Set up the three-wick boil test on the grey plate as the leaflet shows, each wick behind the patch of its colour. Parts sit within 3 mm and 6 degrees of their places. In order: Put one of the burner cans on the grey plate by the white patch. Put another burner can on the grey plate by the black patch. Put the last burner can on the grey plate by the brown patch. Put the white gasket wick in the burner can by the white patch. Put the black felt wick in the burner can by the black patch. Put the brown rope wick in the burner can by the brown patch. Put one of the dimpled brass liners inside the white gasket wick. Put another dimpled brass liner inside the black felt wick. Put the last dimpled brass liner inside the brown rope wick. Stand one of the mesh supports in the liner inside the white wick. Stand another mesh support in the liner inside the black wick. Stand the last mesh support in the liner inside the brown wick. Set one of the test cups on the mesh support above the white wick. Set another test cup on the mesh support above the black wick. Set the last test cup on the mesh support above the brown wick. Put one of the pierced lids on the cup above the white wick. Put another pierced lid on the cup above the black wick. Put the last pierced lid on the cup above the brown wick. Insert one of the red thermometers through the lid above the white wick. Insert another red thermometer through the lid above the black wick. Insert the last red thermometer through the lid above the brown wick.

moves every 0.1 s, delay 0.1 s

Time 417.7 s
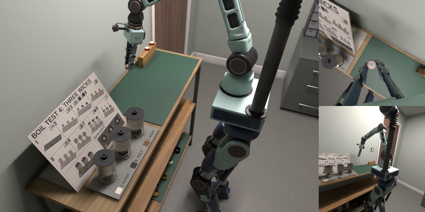C542 R463685525481598493461500592030e555580520

R491492434500500499500
R491492435
R491493435
R492493436
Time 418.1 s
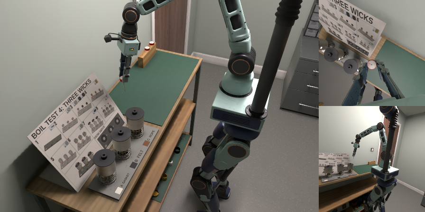C542 R460682500482598493461499592030e552580513

R492493435
R491492435
R491493435
R491493436
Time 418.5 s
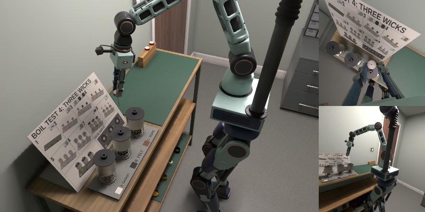C542 R456679472482598493461499592030e545583504

R491493436
R491493435
R492494436
R492495436
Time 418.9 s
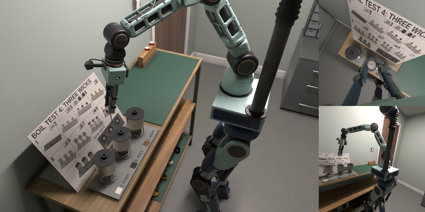C542 R452676444482598493461500592030e536590493

R492500440
R493509454
R495517468
R498518483
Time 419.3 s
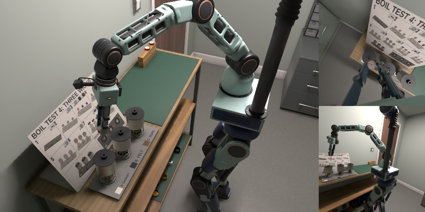C542 R449678420482598493461499592030e528600480

R499514495
R500508501
hold
R500500500
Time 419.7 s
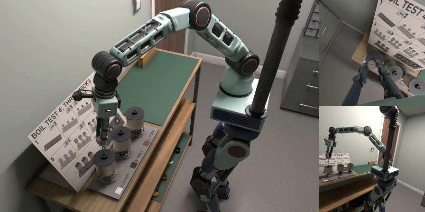C542 R448683418481598492461500592030e528601479

hold
hold
R499502500
R499504500
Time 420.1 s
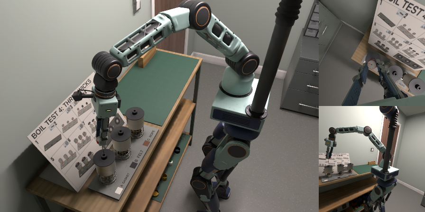C542 R448683418481598492461500592030e528601479

R499505499
R499505499
R499505500
R500505500
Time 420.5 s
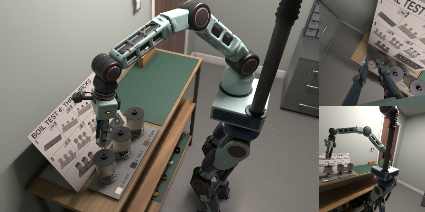C542 R448685417481598492461500592030e527602479

R500506501
R500505500
R500503500
hold
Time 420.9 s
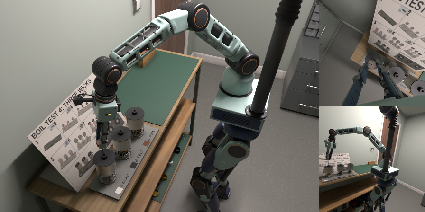C542 R448687417481598492461500592030e527602479

hold
hold
R500508500
R500518500
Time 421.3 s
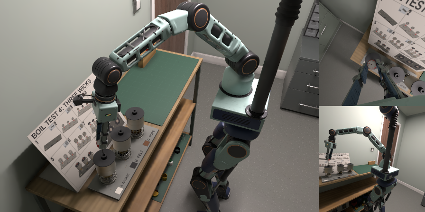C542 R448688417481598492461500592030e527603479

R500528500
R500531500
R500525500500500500500
R500517500
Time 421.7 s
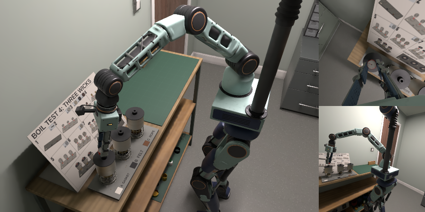C542 R448700417482598492461500592030e524606478

R500508500
R500503500500500500513
hold
hold
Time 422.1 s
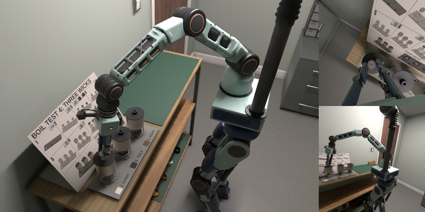C542 R448703417482598492461500592039e524606477

hold
R500499500
R500491500
R500482502
